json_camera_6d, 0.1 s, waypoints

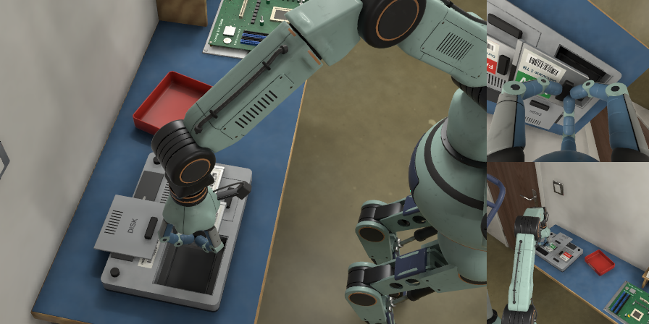R -83 136 1118, 1 59 81, -22 79 -57, 12, tips 0 -18 132, 9 7 130, -9 7 130. Base. Camera 1052, 0 -60 -80
{"arm": {"position": [-0.083, 0.136, 1.118], "rotation": [0.974, 0.174, -0.143, -0.225, 0.788, -0.574], "gripper": 0.012, "thumb": [0.000, -0.018, 0.132], "index": [0.009, 0.007, 0.130], "middle": [-0.009, 0.007, 0.130]}, "base": [0.000, 0.000, 0.000]}

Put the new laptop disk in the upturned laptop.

{"arm": {"position": [-0.099, 0.177, 1.098], "rotation": [0.976, 0.171, -0.133, -0.216, 0.783, -0.583], "gripper": 0.000, "thumb": [0.000, -0.007, 0.124], "index": [0.009, -0.002, 0.127], "middle": [-0.009, -0.003, 0.126]}, "base": [0.000, 0.000, 0.000]}
